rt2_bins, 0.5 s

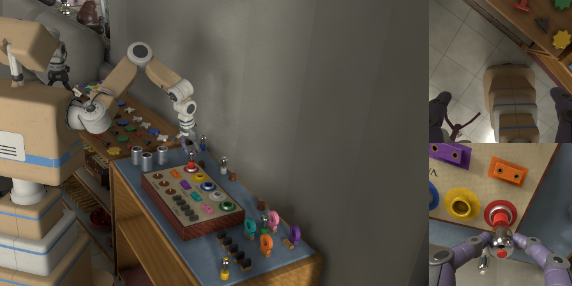R 322 -555 148, 20 -9 -97, 53 85 3, 24, tips 0 -19 145, 0 22 146. L 404 69 255, 0 0 -100, 0 -100 0, 126, tips 0 75 146, 0 -74 147. Base. Camera -1322 -980 1079, 87 18 -46, 23 -97 6

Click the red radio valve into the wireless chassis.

0 129 128 124 128 128 128 236 128 128 128 128 128 128 128 128 128 128 128 128 0 128 128 128 128 128 128 128 128 128
